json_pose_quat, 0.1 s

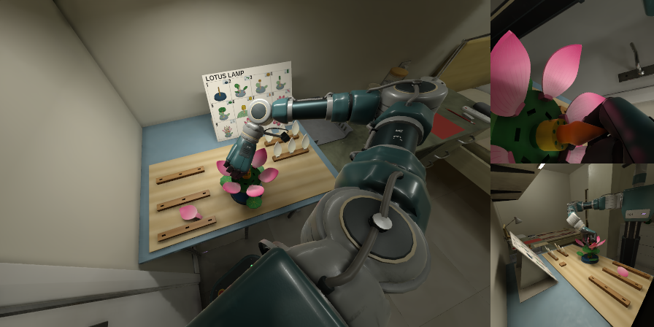R 370 -201 132, 30 28 -91, -67 74 1, 5, tips 16 31 124, 16 58 126, 7 44 65, -10 42 58, -22 41 53. Base. Head -37 55. Camera 109 -49 624, 45 -34 -82, -61 -79 0
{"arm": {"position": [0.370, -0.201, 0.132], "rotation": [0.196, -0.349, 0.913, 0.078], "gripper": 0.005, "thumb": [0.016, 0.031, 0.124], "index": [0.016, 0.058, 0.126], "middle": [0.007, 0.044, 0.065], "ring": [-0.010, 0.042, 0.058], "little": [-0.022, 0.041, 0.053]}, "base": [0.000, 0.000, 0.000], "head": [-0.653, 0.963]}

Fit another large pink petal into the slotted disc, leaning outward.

{"arm": {"position": [0.370, -0.202, 0.128], "gripper": 0.000, "thumb": [0.016, 0.035, 0.123], "index": [0.016, 0.054, 0.124], "middle": [0.006, 0.044, 0.067], "ring": [-0.010, 0.042, 0.059], "little": [-0.021, 0.041, 0.054]}, "head": [-0.650, 0.962]}
